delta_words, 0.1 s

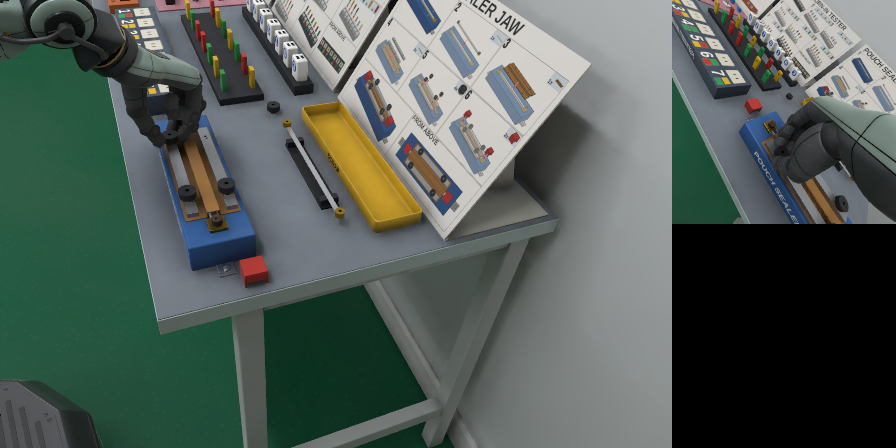R -224 486 711, 0 100 0, 64 0 76, 15, tips 20 40 148, 31 73 149, 8 74 149, -13 51 68. Base. Camera 1361, 5 68 73, 100 -7 0

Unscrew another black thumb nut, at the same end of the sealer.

R right 1 near 1 ccw 14 close 15t501516495i498492497m500492497r500499501 B500500500
